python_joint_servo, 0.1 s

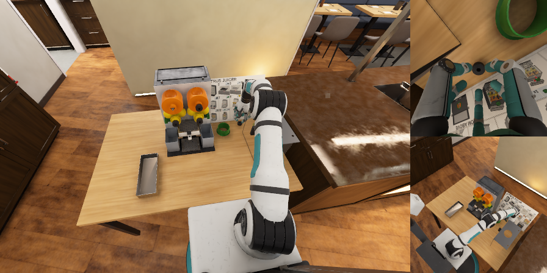R joints 16 61 59 0 60 -16, 733 -186 68, 0 0 -100, 100 0 0, 52, tips 0 -34 147, 32 -11 147, 20 27 146, -20 28 146, -32 -10 146. Torso joints 603. Base. Head -9 52. Camera 18 174 823, 61 -9 -78, -15 -99 0
arm.servo_j([0.271, 1.060, 1.031, 0.001, 1.051, -0.276])
arm.gripper.move(0.052)
arm.move_thumb(0.000, -0.034, 0.147)
arm.move_index(0.032, -0.011, 0.147)
arm.move_middle(0.020, 0.027, 0.146)
arm.move_ring(-0.020, 0.028, 0.146)
arm.move_little(-0.032, -0.010, 0.146)
torso.move(0.603)
base.move(0.000, 0.000, 0.000)
head.move(-0.150, 0.900)

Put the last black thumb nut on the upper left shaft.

arm.servo_j([0.271, 1.067, 1.033, 0.001, 1.041, -0.275])
arm.move_index(0.033, -0.011, 0.146)
